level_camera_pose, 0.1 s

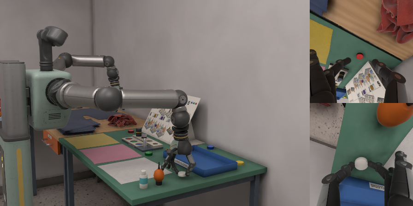R 116 531 1418, 5 99 10, -85 0 53, 30, tips 0 -25 145, 23 88 141, 0 23 147, -23 78 145. L -226 419 2257, 19 97 -12, 57 -1 82, 51, tips 0 35 145, 23 -102 129, 0 -34 147, -23 -102 129. Base. Camera 566, 0 17 99, 100 0 0
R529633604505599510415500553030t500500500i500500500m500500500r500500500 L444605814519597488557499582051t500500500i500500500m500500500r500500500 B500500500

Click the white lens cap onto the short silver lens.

R529632605505599510415500553015t500508498i500499500m500490497 L444605814519597488557499582052t500501500
